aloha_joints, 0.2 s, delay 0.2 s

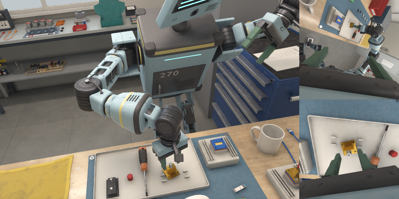R joints 120 33 -94 88 -87 88 -141, 555 -169 62, -1 1 -100, 28 -96 -1, 46. L joints 163 63 -100 114 -40 68 -112, 403 173 363, 16 -69 -71, 17 -69 70, 110. Torso joints 412. Base. Camera 1041 -293 740, -78 11 -61, 20 98 -7
[2.852, 1.092, -1.751, 1.983, -0.697, 1.191, -1.952, 1.00, 2.086, 0.572, -1.638, 1.544, -1.510, 1.537, -2.455, 0.41, 0.412, 0.000, 0.000, 0.000]

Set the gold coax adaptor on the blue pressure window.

[2.852, 1.093, -1.751, 1.984, -0.698, 1.191, -1.952, 1.00, 2.034, 0.570, -1.657, 1.541, -1.554, 1.487, -2.455, 0.41, 0.412, 0.000, 0.000, 0.000]
